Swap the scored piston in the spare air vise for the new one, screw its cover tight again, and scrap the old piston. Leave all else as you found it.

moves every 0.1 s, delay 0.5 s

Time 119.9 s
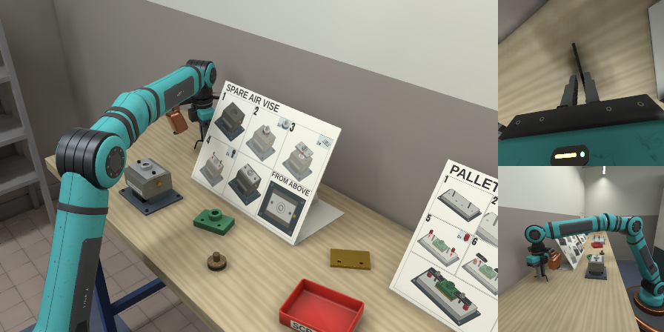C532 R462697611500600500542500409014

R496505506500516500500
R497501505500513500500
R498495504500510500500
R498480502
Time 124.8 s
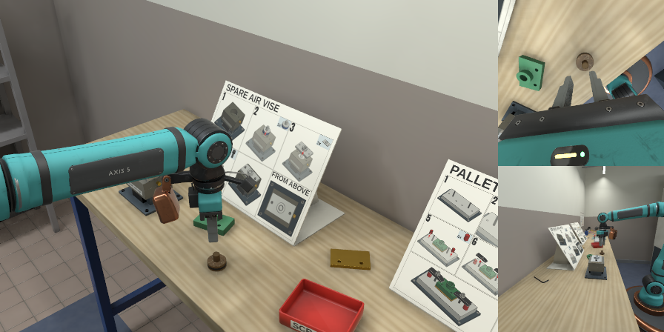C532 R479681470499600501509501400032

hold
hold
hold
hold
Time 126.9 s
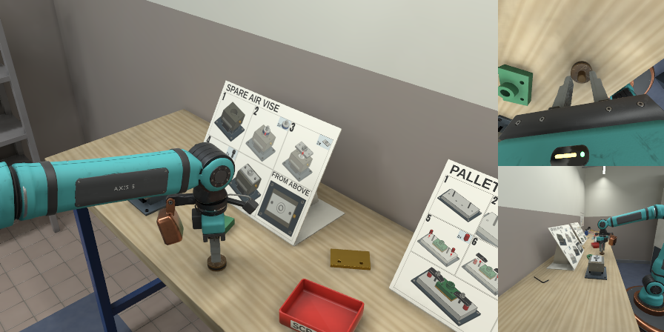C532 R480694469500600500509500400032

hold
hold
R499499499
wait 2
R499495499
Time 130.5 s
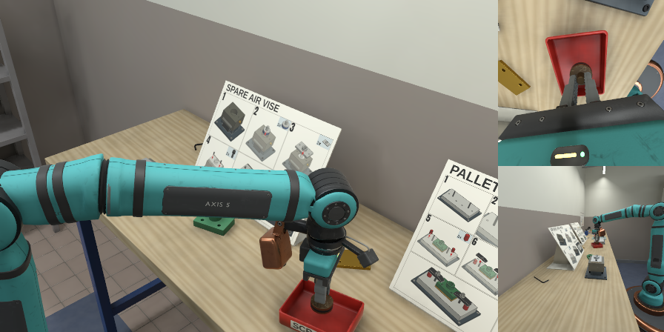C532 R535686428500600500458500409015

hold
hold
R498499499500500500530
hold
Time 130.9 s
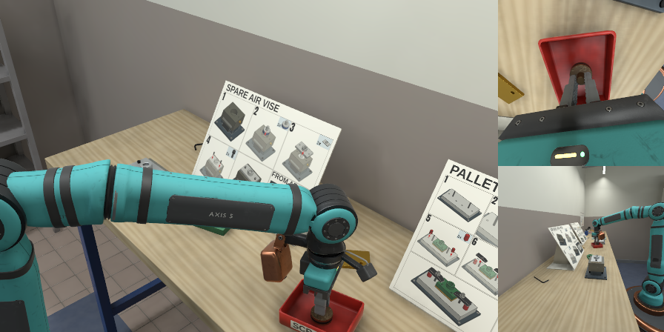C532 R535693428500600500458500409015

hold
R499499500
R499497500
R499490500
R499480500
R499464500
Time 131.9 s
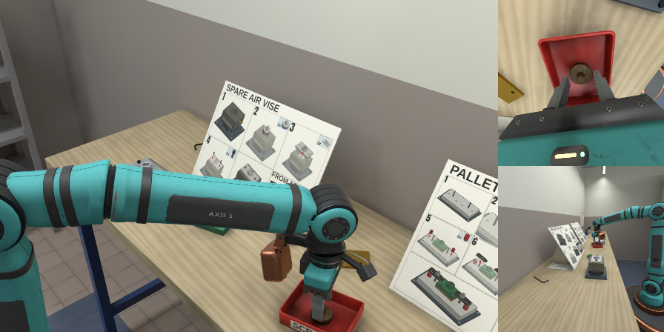C532 R535692428500600500458500409045

R499437500
R498448500
R498461500
R498477500
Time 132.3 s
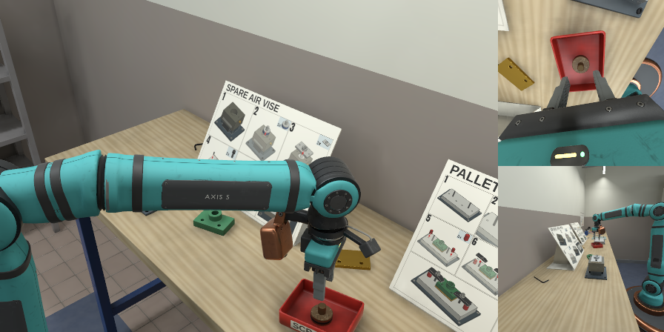C532 R535676428500600500458500409045

hold
R499496500
hold
hold
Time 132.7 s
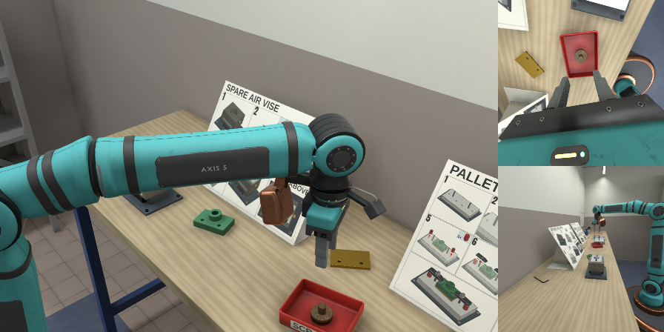C532 R535657428500600500458500409045

hold
hold
hold
hold
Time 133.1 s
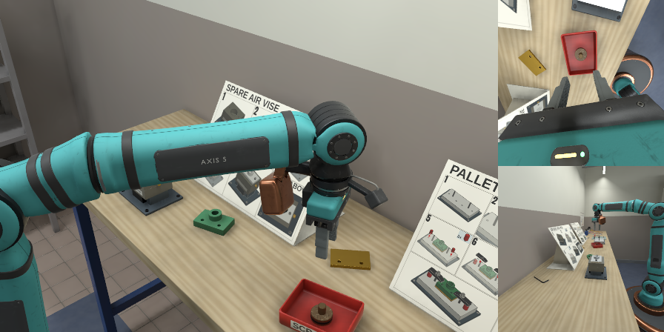C532 R535653428500600500458500409045

hold
hold
hold
hold
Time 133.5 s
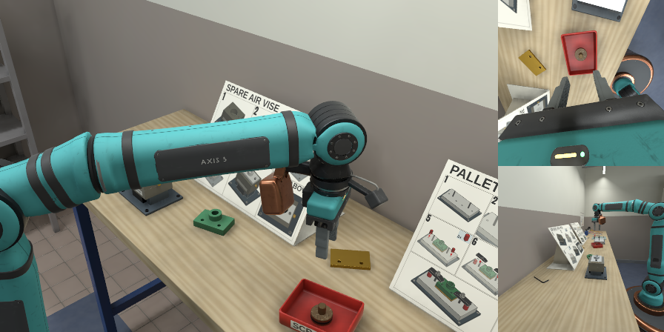C532 R535653428500600500458500409045

hold
hold
hold
hold
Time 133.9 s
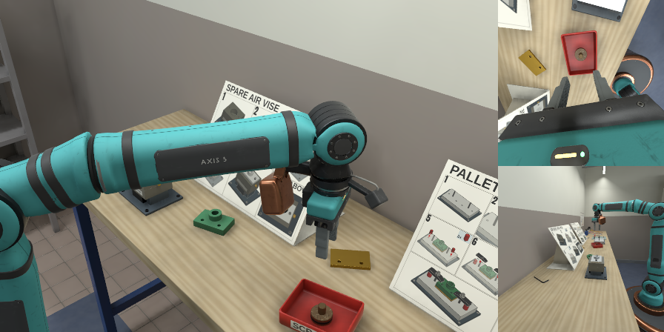C532 R535653428500600500458500409045

done
